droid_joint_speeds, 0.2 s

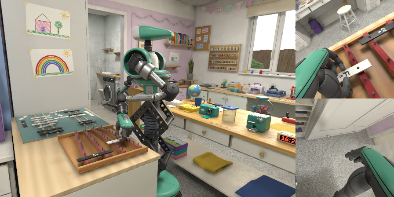R joints -15 8 0 139 0 -98 0, 316 -242 64, -24 -14 -96, 97 1 -24, 96, tips 15 -12 123, 21 106 124, 4 106 125, -13 107 122, -28 104 102. L joints -54 -2 58 129 6 -85 107, -35 584 39, 14 18 -97, 81 -59 1, 8, tips 18 -30 107, 18 -62 108, 6 -45 63, -10 -43 56, -22 -42 51. Torso joints 321. Base. Camera -434 1376 442, 30 -93 -20, -95 -31 3

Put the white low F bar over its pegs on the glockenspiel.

[0.00, 0.00, 0.00, 0.00, 0.00, 0.00, 0.00, 0.00, 0.000, 0.000, 0.000, 0.000, 0.000, 0.000, 0.000, 0.000, 0.000, 0.000, 0.000, 0.000, 0.000, 0.000, 0.000, 0.01, 0.00, -0.02, -0.02, -0.02, 0.01, 0.01, 1.00, 0.000, 0.035, 0.020, -0.008, -0.031, 0.018, 0.000, 0.000, 0.000, 0.000, 0.000, 0.000, 0.000, 0.000, 0.000, 0.000, 0.000, 0.000, 0.00]
